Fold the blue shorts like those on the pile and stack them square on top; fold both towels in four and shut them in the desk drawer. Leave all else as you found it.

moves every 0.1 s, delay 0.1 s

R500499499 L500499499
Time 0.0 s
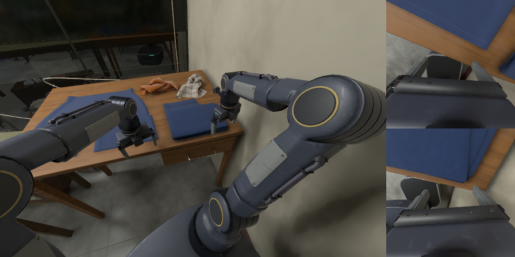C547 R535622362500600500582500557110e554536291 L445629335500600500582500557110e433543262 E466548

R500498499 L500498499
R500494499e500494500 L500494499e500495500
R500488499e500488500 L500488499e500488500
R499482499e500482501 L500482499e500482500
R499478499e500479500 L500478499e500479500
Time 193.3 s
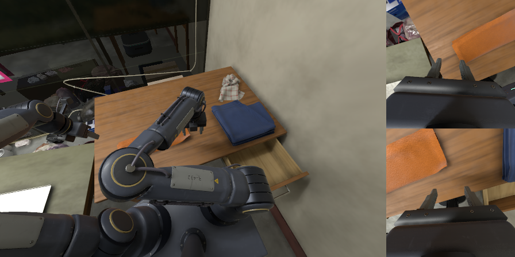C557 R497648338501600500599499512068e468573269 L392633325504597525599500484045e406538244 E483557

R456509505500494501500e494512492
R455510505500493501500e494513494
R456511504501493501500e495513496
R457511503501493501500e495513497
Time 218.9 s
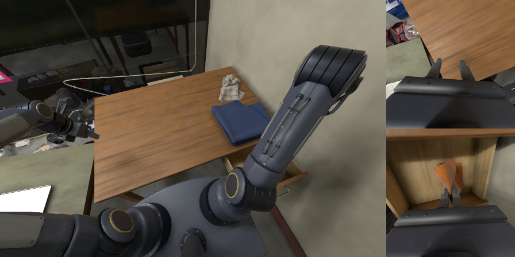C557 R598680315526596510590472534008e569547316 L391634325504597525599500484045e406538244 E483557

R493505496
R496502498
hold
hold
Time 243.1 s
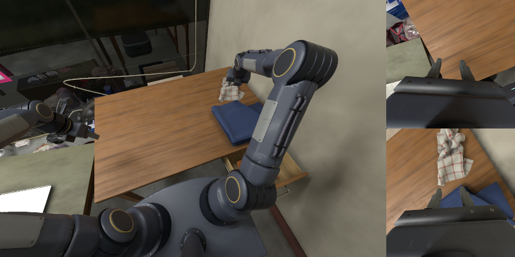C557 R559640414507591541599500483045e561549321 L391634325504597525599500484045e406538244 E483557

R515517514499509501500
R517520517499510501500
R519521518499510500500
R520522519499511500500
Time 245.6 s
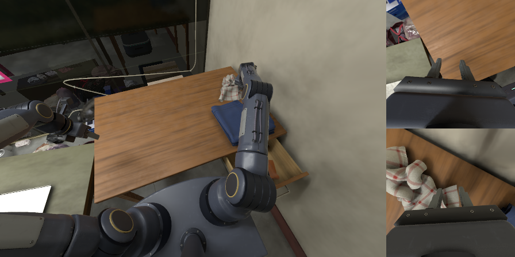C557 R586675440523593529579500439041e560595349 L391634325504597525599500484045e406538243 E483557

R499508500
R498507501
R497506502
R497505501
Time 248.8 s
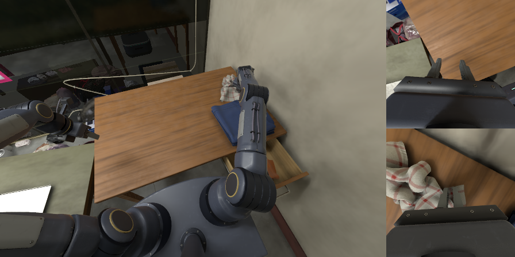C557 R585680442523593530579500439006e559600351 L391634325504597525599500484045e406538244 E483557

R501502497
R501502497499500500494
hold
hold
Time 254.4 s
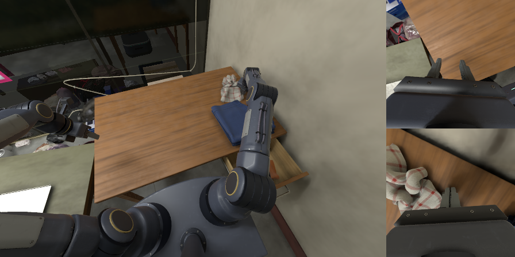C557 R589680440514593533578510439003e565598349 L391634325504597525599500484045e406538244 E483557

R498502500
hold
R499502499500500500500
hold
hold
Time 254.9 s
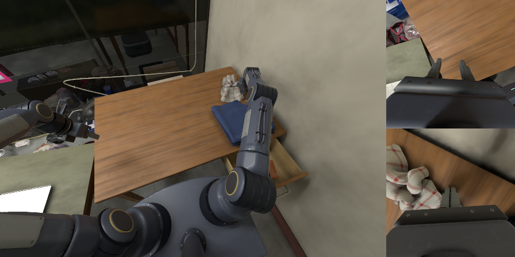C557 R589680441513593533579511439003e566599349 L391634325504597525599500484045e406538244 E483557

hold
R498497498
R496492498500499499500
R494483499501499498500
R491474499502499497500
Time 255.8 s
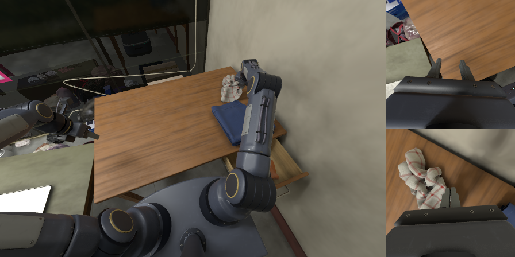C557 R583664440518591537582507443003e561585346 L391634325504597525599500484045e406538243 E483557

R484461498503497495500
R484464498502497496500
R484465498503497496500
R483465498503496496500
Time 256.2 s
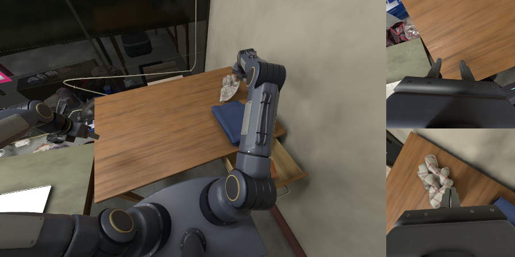C557 R576648440522588542584505446003e556572342 L391634325504597525599500484045e406538243 E483557

R480465498504496496500
R478464498504496496500
R476463498504495496500
R475463497505494496500
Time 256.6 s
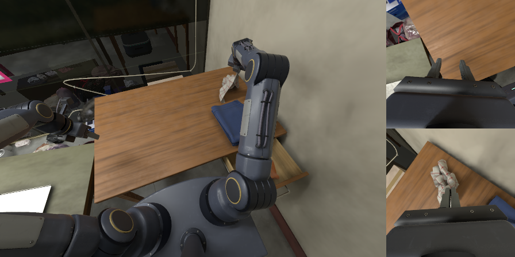C557 R567633439524584548588502452003e551562336 L391634325504597525599500484045e406538243 E483557

R473462497505494496500
R473463496505494497500
R472464496505493497500
R471464495505493497500
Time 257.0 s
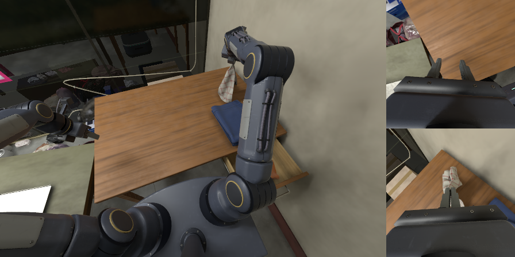C557 R555617438523579557592501461003e546554329 L391634325504597525599500484045e406538243 E483557

R471464494505493497500 L501499499501500500500
R471465493505493498500 L501499500502501500500
R472467492505493498500 L502498500502502499500
R472468491505492499500 L504498501503503499500
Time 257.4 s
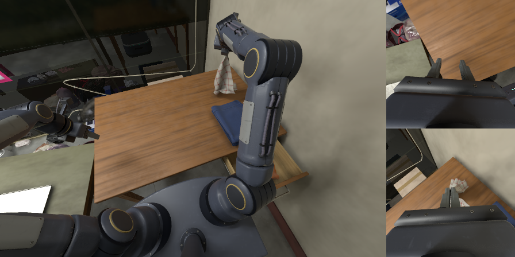C557 R542602436520573565596500471003e543547322 L392634325504596527599500483045e406538243 E483557

R471470489505492499500 L505498502505503499500
R471470487505492499500 L506498502506504499500
R471470485504492499500 L506497503507505499500
R469470484504491499500 L507497503508506498500
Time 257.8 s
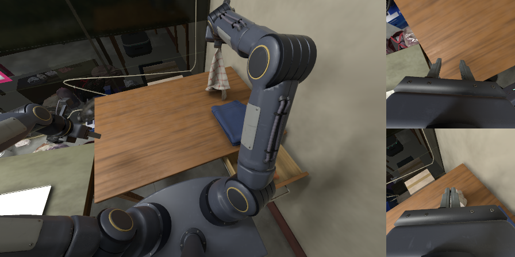C557 R530589431513568572598500482003e542541314 L394633326507594533598500478045e407537242 E483557

R468470482504490500500 L508497504508506498500
R469471481504491500500 L508497504509506498503
R468471480504491500500 L510496504509507497500
R466472479504490500500 L510496504510507496500
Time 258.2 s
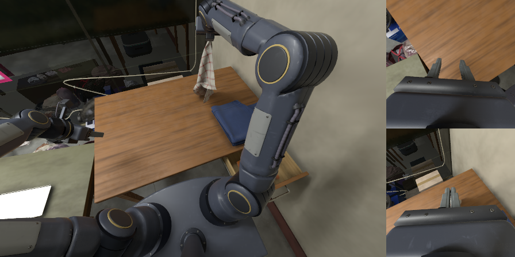C557 R516577424503563577600500496003e543537307 L397632328514589544595500469045e407537239 E483557

R468474480504490500500 L510497505510508496500
R470476480503491500500 L510497505510508496500
R471479480503491501500 L511496506510508495500
R472481480502491501500 L511496506511508495500
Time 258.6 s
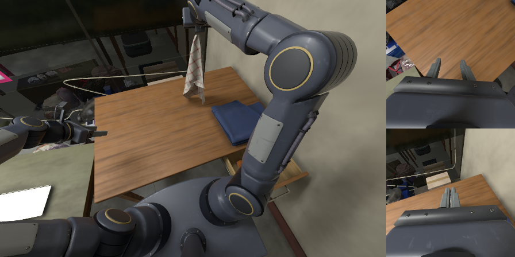C557 R502566415492559580599500510003e545534300 L401631331525580554591500458048e406538238 E483557

R474484480501491500500 L511496505511508495500
R475487481501492500500 L511496505510508494503
R477490480501492500500 L511496505510509494500
R478492479500491500500 L510496505510508494500
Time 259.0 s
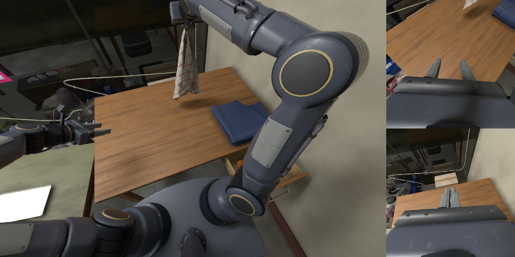C557 R490560407482558580597500523003e546532297 L406629334538569562585500448048e401541237 E483557

R479493478500491501500 L510496505509508494500
R480493476500491501500 L510496505508507494500
R480494475500491500500 L510496505508507494500
R481494474500491500500 L509496504508507494500
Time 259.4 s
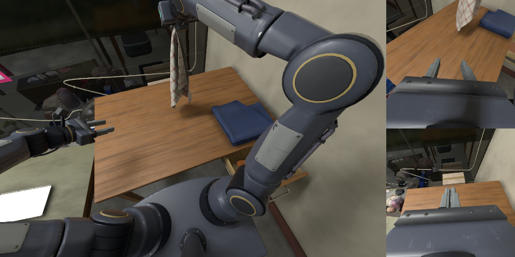C557 R481557397471557577594500535003e549532294 L410628336551556565579500438051e393546237 E483557

R482494474500492500500 L508497504507506494500
R483495475500492500500 L509497503506506495500
R484496476500492500500 L508498503505505495500
R486496478500493500500 L507498503504504496500
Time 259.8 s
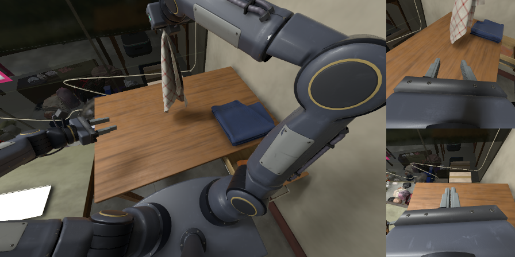C557 R473555387462557573589500547003e551531291 L413627338562545565572500431051e387553238 E483557

R489496481500494500500 L505498502504504497500
R492497484500495500500 L505498501503503497500
R495498488 L503498501502502498500
R497498492500498501500 L503498500
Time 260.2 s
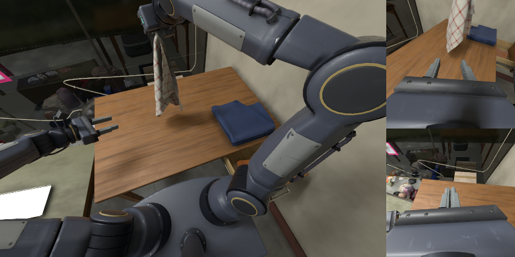C557 R468554379456557569584500554003e553531289 L415626339567539564569500428051e382557239 E483557

R499499496 L502499500501501499500
hold
L501500499500500500500
hold
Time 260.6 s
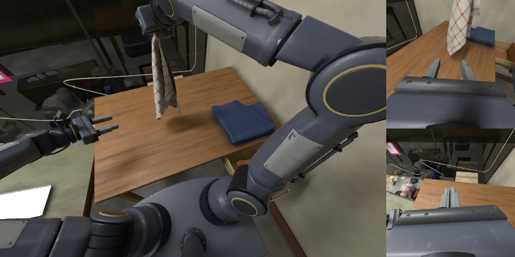C557 R467554378455557569584500555003e554531288 L415626340568537563568500427051e381558239 E483557

L501499499
hold
hold
R502499499
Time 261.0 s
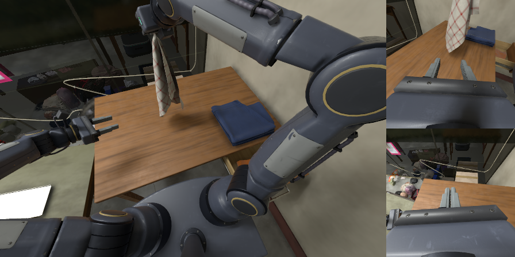C557 R467554378455557569584500555003e554531288 L415626339568537563568500427051e381558239 E483557

hold
hold
hold
hold
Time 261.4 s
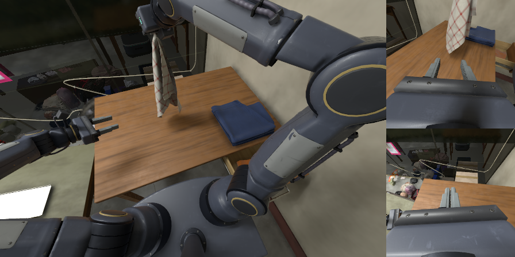C557 R467554378455557569584500555003e554531288 L415626339568537563568500427051e381558239 E483557

hold
hold
hold
hold
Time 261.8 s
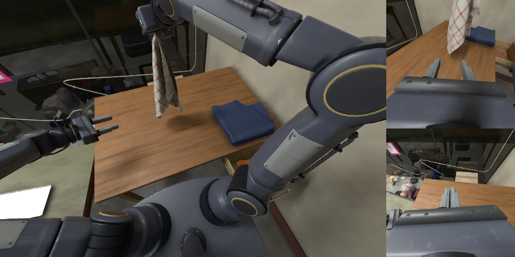C557 R467554378455557569584500555003e554531288 L415626339568537563568500427051e381558239 E483557

hold
hold
hold
hold
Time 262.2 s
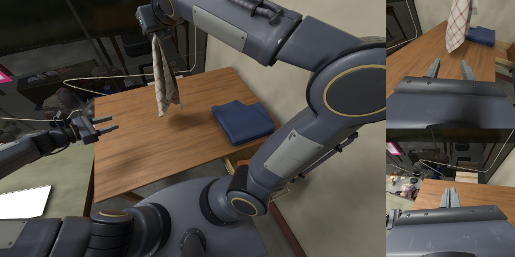C557 R467554378455557569584500555003e554531288 L415626339568537563568500427051e381558239 E483557

hold
hold
hold
hold
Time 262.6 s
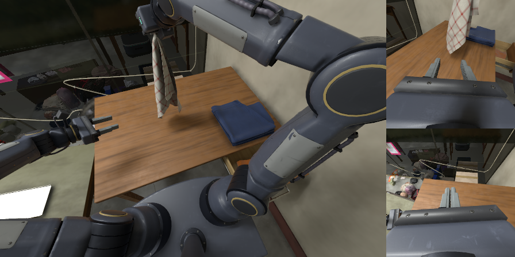C557 R467554378455557569584500555003e554531288 L415626339568537563568500427051e381558239 E483557

hold
hold
hold
hold
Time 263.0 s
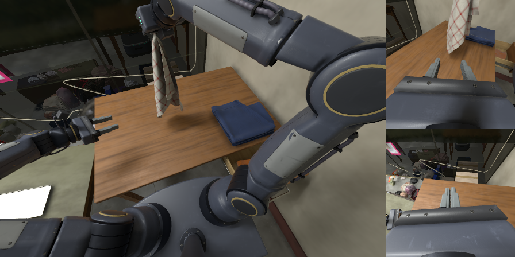C557 R467554378455557569584500555003e554531288 L415626339568537563568500427051e381558239 E483557

hold
hold
hold
hold
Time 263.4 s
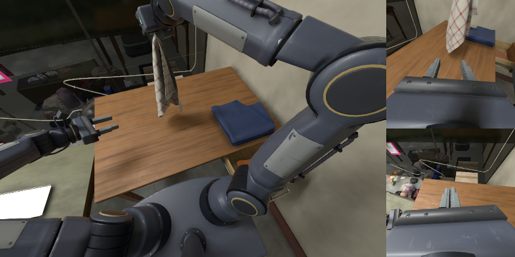C557 R467554378455557569584500555003e554531288 L415626339568537563568500427051e381558239 E483557

hold
hold
hold
hold
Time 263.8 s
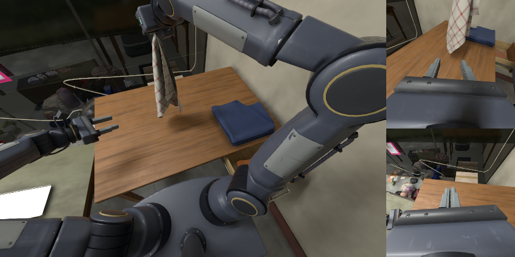C557 R467554378455557569584500555003e554531288 L415626339568537563568500427051e381558239 E483557

hold
hold
hold
hold
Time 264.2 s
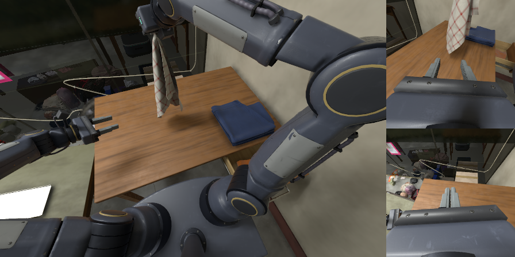C557 R467554378455557569584500555003e554531288 L415626339568537563568500427051e381558239 E483557

hold
hold
hold
hold
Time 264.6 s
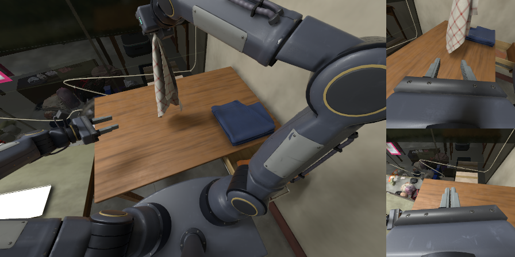C557 R467554378455557569584500555003e554531288 L415626339568537563568500427051e381558239 E483557

hold
hold
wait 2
R502499501500501500500 L502499500
R503499502500502500500 L504500500499500501500
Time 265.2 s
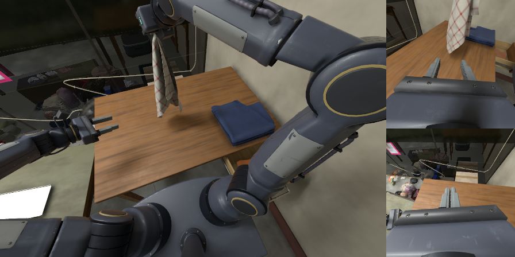C557 R467554378455557569584500554003e554531288 L415626339568537563568500427051e381558239 E483557

R503500504500504500500 L507500501
R504500505500506500500 L509500502499499501500
R505500507501508500500 L511501504499499502500
R506500509501509500500 L512501504498500502500
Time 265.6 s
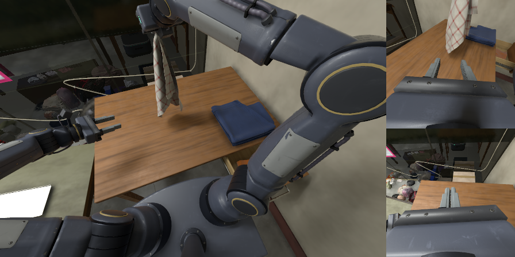C557 R468554381460557572588500548003e552531289 L418627340567539563569500427051e382557240 E483557

R507500512501511500500 L514502505498500502500
R507500513501512501500 L515502506498499503500
R508500513501513501500 L517502506498499503500
R508500514501514500500 L518501506498499503500
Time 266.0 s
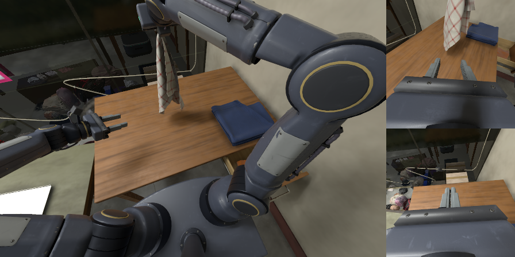C557 R471554386473556578594500533003e547530290 L424628343565544562569500428051e383556243 E483557

R509501515501515500500 L518502506497499503500
R509501515501515500500 L518502507
R509500515501515500500 L518502507498499502500
R508501515501514500500 L518502506498499502500
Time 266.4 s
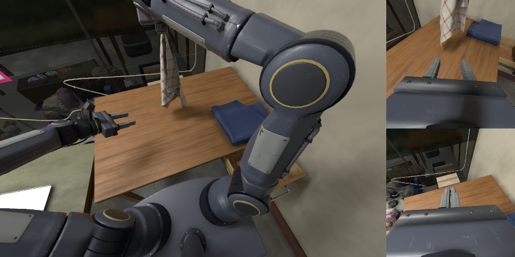C557 R474555393491555583599500511003e539531292 L431629346563548562570500429051e385555247 E483557

R508501515501514500500 L518501506498500502500
R508500514501514500500 L516501506498500502500
R508500514501514500500 L516501507499499502500
R508501513501513500500 L516501507499499501500
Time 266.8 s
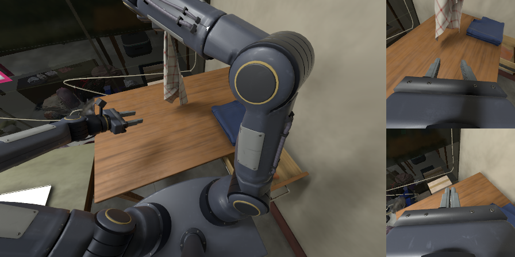C557 R477555400509554583599500490003e529533296 L439630350561552560571500429051e386554252 E483557

R507501511501511500500 L517500509499499501500
R507500510501510500500 L518501510499499501500
R506500509501509500500 L520501511499499501500
R504500507501507500500 L519501512499499501500
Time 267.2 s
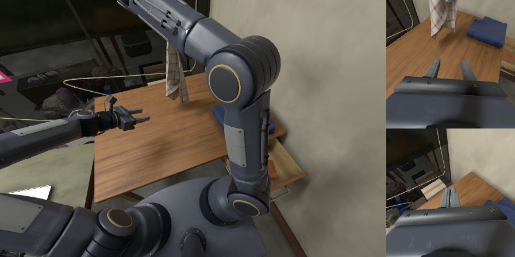C557 R479556405522554581596500474003e520537300 L446631354559553560572500430051e388554257 E483557

R504500504501505500500 L519501513499500502500
R503499502 L519501512499500502500
R502499501500501500500 L519500511499499501500
L517500512
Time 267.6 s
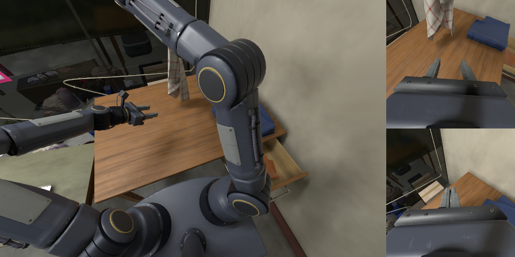C557 R480556407527553580595500468003e516539303 L454632360558556560572500431051e391554265 E483557

L515501511499499501500
L514501510
L513500508
L510500506
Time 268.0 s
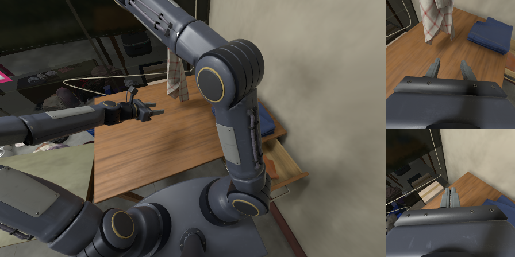C557 R480556407527553580595500468003e516539303 L460632365556557560573500432051e395554272 E483557

L507500504
L505500502500500501500
hold
L501499500
